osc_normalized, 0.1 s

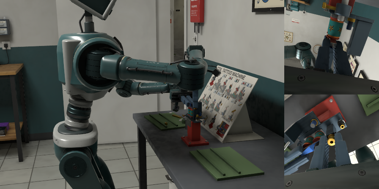R 435 -94 1020, 0 -1 -100, -29 -96 1, 12. L 433 -23 1006, 1 -99 -17, 100 1 0, 9. Base. Camera -25 -1442 1379, 17 96 -22, 98 -18 -3

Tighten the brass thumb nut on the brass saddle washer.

[0.000, 0.000, 0.000, 0.002, 0.007, -0.329, 1.00, 0.000, 0.000, 0.000, 0.000, 0.000, 0.000, 0.89, 0.000, 0.000, 0.000]
